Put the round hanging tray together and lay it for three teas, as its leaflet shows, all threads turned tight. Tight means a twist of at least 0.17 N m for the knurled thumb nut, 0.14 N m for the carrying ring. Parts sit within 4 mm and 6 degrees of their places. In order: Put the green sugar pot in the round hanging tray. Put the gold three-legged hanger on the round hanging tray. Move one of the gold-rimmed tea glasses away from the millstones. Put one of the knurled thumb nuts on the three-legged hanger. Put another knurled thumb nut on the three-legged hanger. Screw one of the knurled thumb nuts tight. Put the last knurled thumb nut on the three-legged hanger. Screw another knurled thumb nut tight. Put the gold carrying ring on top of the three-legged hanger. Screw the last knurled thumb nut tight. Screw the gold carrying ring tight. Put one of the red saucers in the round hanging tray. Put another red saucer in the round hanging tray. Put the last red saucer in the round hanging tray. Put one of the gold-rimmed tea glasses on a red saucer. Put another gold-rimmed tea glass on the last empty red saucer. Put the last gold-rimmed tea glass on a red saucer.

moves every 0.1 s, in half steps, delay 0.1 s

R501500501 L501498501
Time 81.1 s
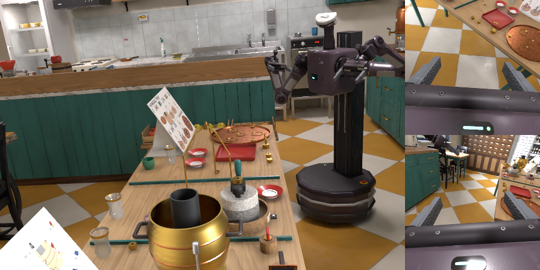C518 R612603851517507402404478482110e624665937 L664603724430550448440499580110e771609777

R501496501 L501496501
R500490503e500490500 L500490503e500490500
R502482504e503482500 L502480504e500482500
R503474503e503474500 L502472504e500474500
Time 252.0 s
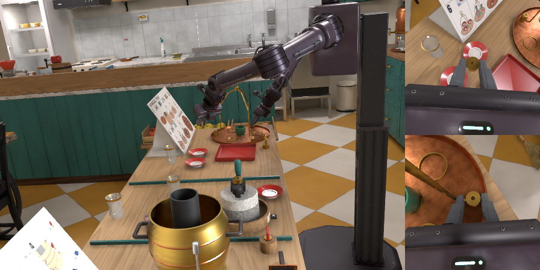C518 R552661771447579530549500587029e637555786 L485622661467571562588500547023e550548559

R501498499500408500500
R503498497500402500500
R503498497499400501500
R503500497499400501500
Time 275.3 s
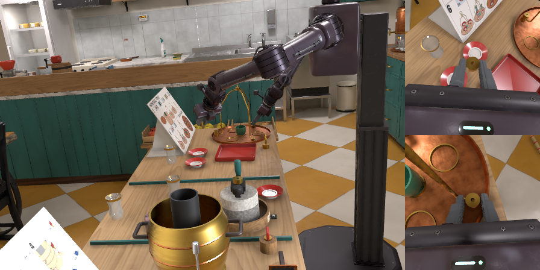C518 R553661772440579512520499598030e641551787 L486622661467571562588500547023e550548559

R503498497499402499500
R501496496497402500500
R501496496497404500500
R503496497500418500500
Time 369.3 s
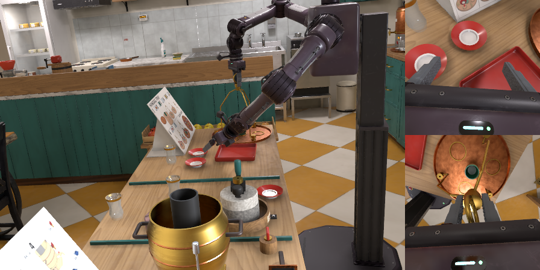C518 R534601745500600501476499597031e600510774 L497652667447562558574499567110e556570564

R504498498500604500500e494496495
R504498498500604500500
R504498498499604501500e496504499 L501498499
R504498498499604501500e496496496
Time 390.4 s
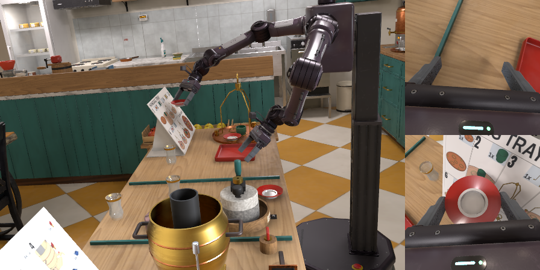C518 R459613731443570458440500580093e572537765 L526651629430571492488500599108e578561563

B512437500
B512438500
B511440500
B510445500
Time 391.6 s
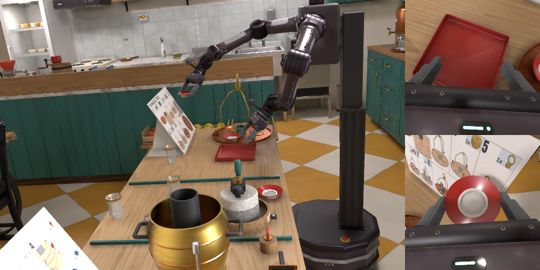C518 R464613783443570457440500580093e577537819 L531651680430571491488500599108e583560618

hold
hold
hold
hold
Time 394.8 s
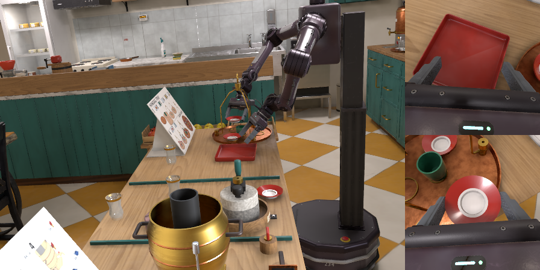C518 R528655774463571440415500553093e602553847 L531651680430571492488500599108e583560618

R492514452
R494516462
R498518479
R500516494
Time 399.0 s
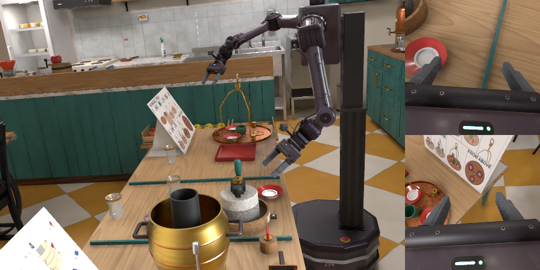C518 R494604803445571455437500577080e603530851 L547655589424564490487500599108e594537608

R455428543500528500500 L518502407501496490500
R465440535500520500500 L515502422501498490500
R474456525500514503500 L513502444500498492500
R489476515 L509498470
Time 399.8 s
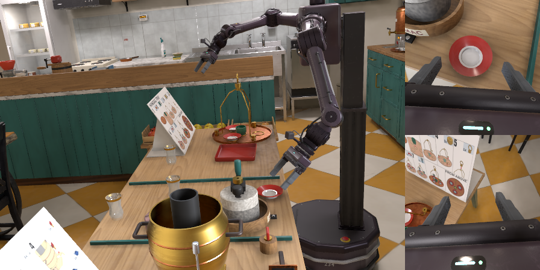C518 R484588812437571467454500589080e601525849 L551656568430571489484500599108e595541608

hold
L500498500
R504500501
R504500501
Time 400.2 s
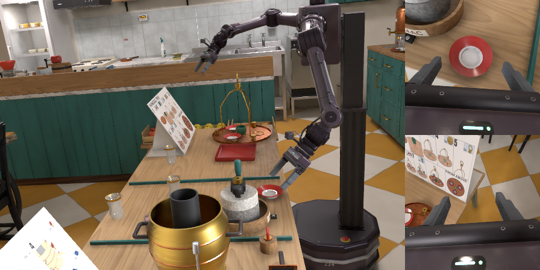C518 R484588812437571467454500589080e601525849 L550656567430571489484500599108e595541608

hold
R503498500 L503498500
hold
L497506497
L486516495
L477526492
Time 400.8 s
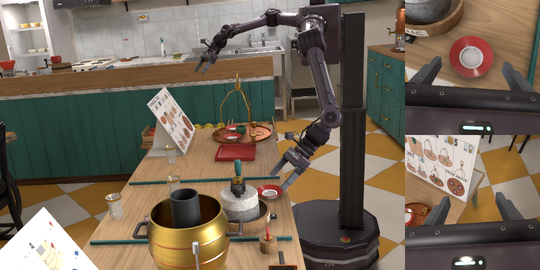C518 R484589812437571467454500589080e601525849 L550657567430571489484500599108e595542609

L473530494
L473526497500498500500
L479520497
L489512498
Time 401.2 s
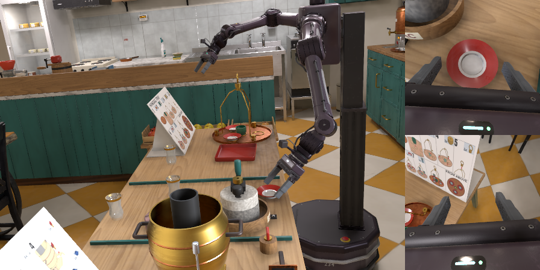C518 R484589811437571467454500589080e601525849 L544663566430571489484500599108e594549610

L497504500
L500498500
L501496501500500500481
L501498501
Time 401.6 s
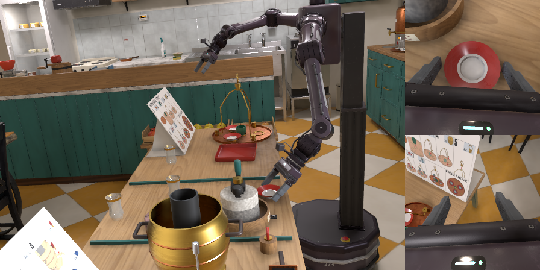C518 R484589812437571467454500589080e602525849 L542665565430571489484500599108e594552610

hold
hold
hold
hold
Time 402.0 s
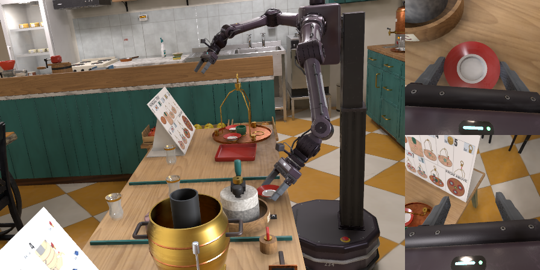C518 R484589812437571467454500589080e601525849 L542665565430571489484500599095e594552610

hold
L503496500500500500493
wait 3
L503486503
L503472506499502501500
L503466517499504501500
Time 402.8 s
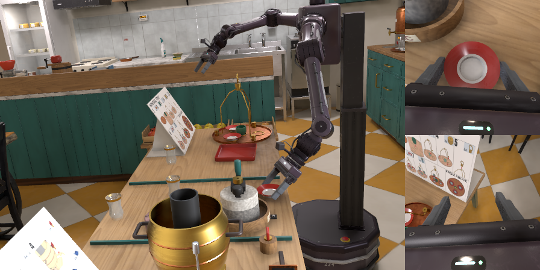C518 R484589811437571467454500589080e602525849 L542664565430571489484500599094e594550610

L506468535500506500500
L512472563500512500500
L520476590501518501500
L522480605501520501500
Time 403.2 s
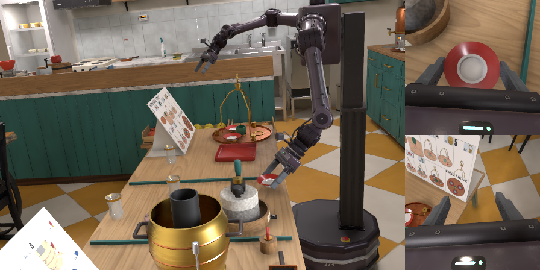C518 R484589812437571467454500589080e602525849 L544657576430571493491501600094e594540609

L523486611500520500500
L521490612500520500500
L521492612501520501500
L520494611501520501500
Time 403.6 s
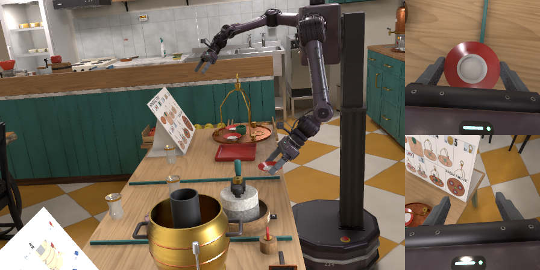C518 R484589812437571467454500589080e601525849 L548655600429571503505501600094e595532608

L520496611500520500500
L521498612500520500500
L521498612500520500500
L519498613503520500500
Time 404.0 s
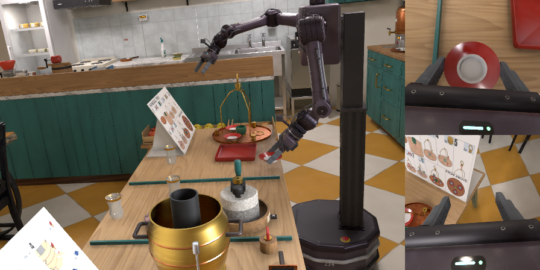C518 R484589812437571467454500589080e601525849 L552654624431571514520501598094e595531608

L519500613503520500500
L520500611500520500500
L520500611500520500500
L521500612500520500500
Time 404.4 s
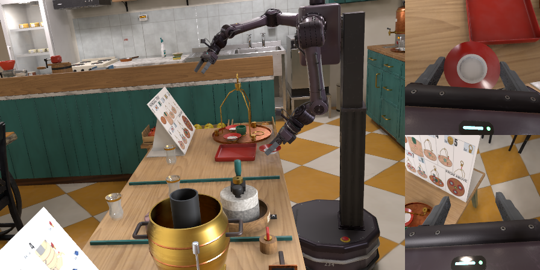C518 R484589812437571467454500589080e601525849 L556654649434571524535501594094e594535608

L520498611500520500500
L520498611500520500500
L520498611500520500500e486542509
L519498613501520501500e483548512
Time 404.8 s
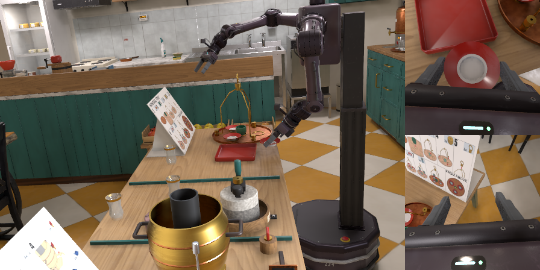C518 R484589812437571467454500589080e601525849 L560655673438571534549501587094e594542609

L517498614501522501500
L524500612500522497500
L520496611500522500500
L520496611500522500500
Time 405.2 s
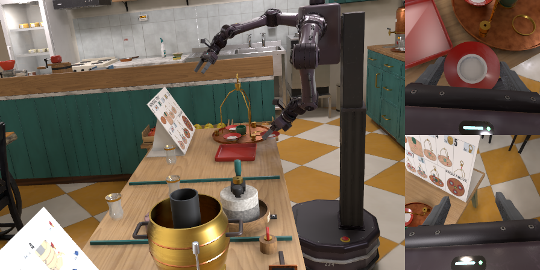C518 R484589812437571467454500589080e601525849 L564654698445571544562501578094e590554612

L520496611500522500500
L520496608500522500500
L518496604501522499500e473552543
L518498587501518499500
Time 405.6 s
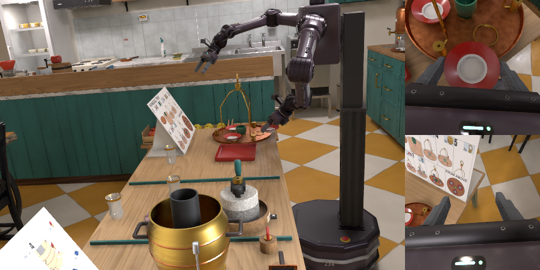C518 R484589812437571467454500589080e601524849 L568654723453571552574501567094e587567619

L514496565500514500500
L508496535
L505498510
hold
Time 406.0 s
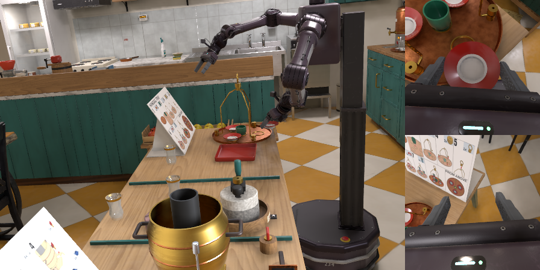C518 R484589812437571467454500589080e601524849 L570654735457571556580501560094e583575626

hold
hold
hold
hold
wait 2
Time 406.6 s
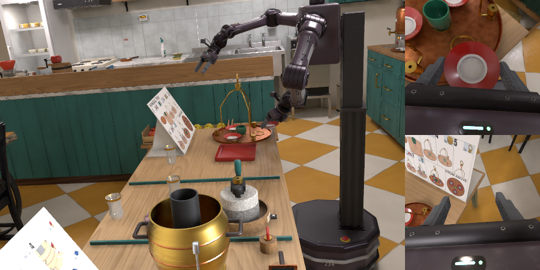C518 R484589812437571467454500589080e601524849 L570654734457571556580500560094e583575626

L488504508
L472510518
L461510527
L457512529
L460512528
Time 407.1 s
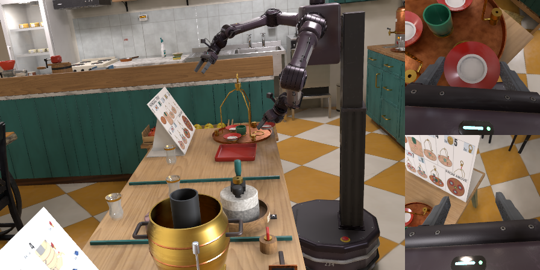C518 R484589812437571467454500589080e601524849 L564656738457571556580501560094e581576629

L466512525
L475512518
L488516508
L496518502
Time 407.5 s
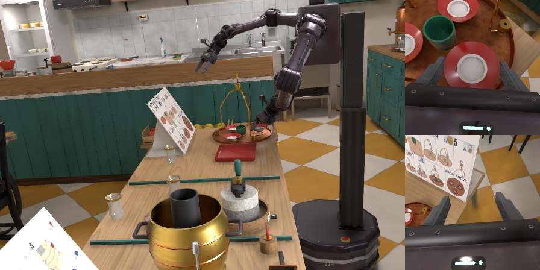C518 R484589812437571467454500589080e602524849 L556659744457571556580500560094e578579633

L500518500
L503518500
L503514500500502500514
L503508497
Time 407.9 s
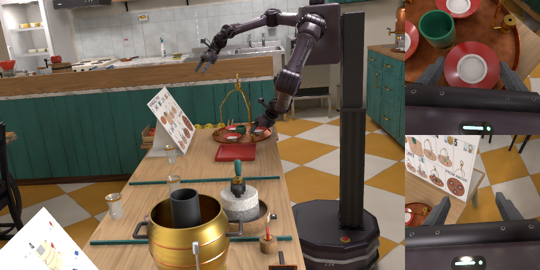C518 R484589812437571467454500589080e602524849 L555663744457571556580500560094e578581635

L501502499
hold
hold
hold
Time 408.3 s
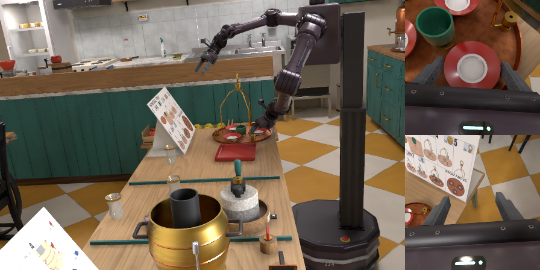C518 R484589812437571467454500589080e602524849 L555664744458571556580500560108e578581635

hold
hold
L507488493
L514476485501500499500
L523468478
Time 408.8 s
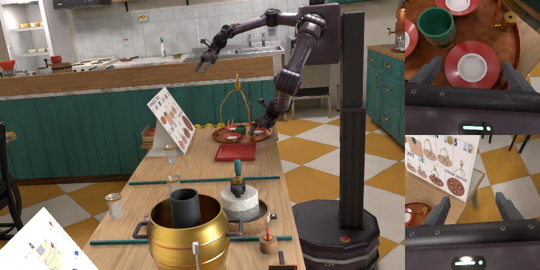C518 R484589812437571467454500589080e602524849 L556663743458571556580500560108e578580634

L530460473
L543454469
L545454463501498501472
L518464448501496501500
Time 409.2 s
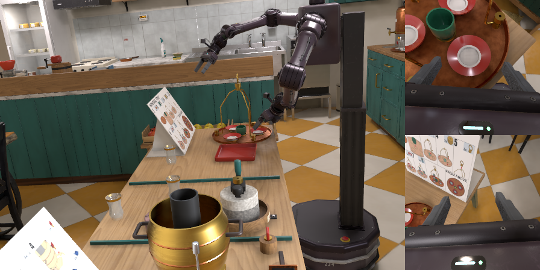C518 R484589812437571467454500589080e602524849 L564654737458571557580499560108e581575628

L482476434501494501500
L449488426503492503500
L429496424503492503500
L418500424501492501500
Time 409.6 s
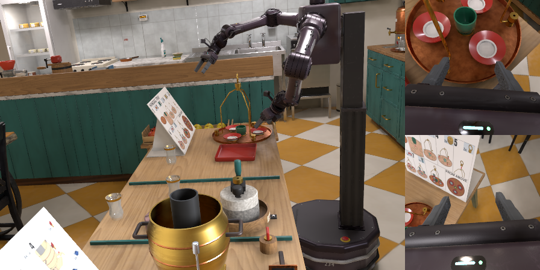C518 R484589812437571467454500589080e601524849 L557650722454570555577500564080e584563619

L415502427501490501500
L414502431501488501500
L412502433501486501500
L408498434502484504500
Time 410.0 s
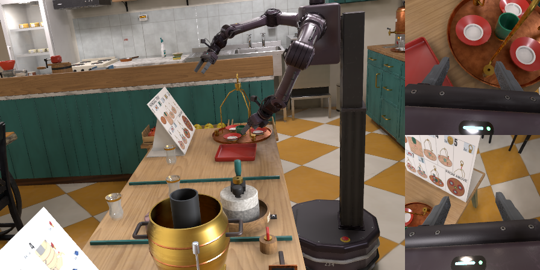C518 R484589812437571467454500589080e601524849 L538650706449568553572499570080e585552614

L407496439502482504500
L404494444501480501500
L402490447501478501500
L400490449500474503500
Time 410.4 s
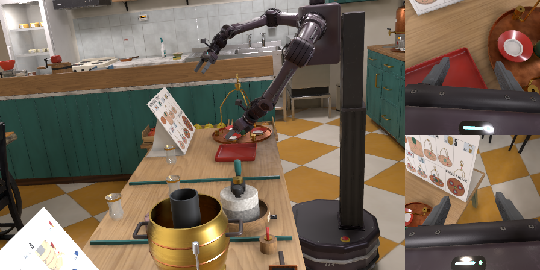C518 R484589812437571467454500589080e602524849 L517649693441567546561499579080e585549613

L400490449500472503500e476510514
L402490447500472503500
L400492446502470504500
L402494444502470504500
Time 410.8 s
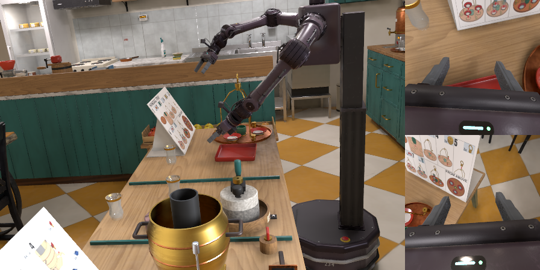C518 R484589812437571467454500589080e602524849 L494648681432565533543499590080e581551615

L404494444500470503500
L404492444499470504500
L410494447500470506500
L426496456502476504500
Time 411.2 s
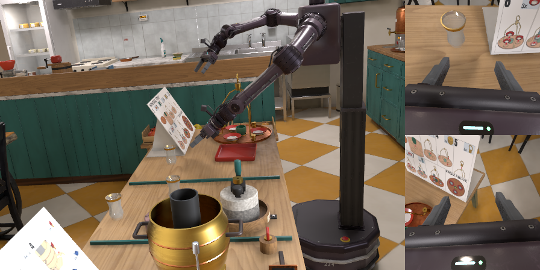C518 R484589812437571467454500589080e602524849 L472647668424563517521500598080e576556620

L446496467500482503500
L474496481499490501500
hold
hold
